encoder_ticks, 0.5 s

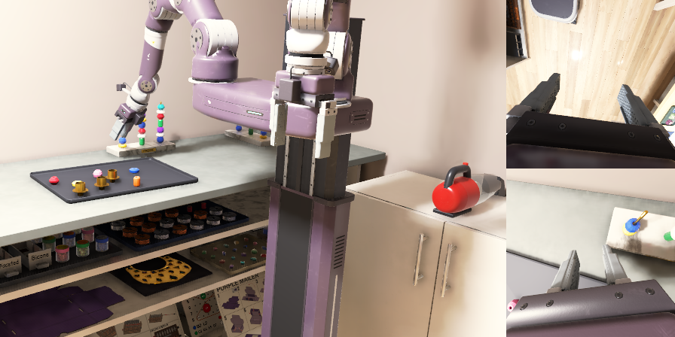R joints 98 47 39 75 125 18 29, 44 -692 95, 19 -50 -84, -94 -35 0, 39. L joints 34 12 12 120 0 36 -34, 324 365 309, 0 0 -100, 0 100 0, 94. Torso joints 872. Base. Camera 1077 1025 534, -67 -69 -26, -72 69 5
3167,2582,2494,2907,3466,2256,2374,39,2432,2185,2188,3409,2048,2458,1665,94,872,0,0,2048

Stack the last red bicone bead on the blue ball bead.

3016,2507,2633,2908,3603,2298,2241,39,2432,2185,2188,3409,2048,2459,1664,94,872,0,0,2048
